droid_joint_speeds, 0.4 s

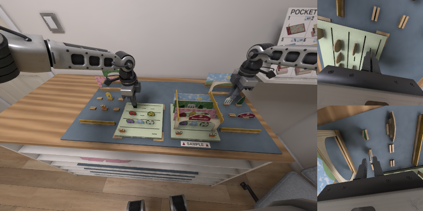R joints 106 57 -122 72 -76 76 -70, 501 -429 944, 0 0 -100, -99 17 0, 18. L joints 103 15 -120 76 -70 68 -46, 514 78 926, 0 0 -100, 99 -17 0, 2. Torso joints 425. Base. Head -6 46. Camera 120 -8 1300, 69 -7 -72, -10 -100 0

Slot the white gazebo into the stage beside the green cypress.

[-0.19, -0.03, 0.00, -0.05, -0.01, -0.17, -0.01, 1.00, -0.06, -0.01, -0.02, -0.02, -0.03, -0.05, 0.01, 1.00, 0.000, 0.000, 0.000, 0.000, 0.00, 0.00]
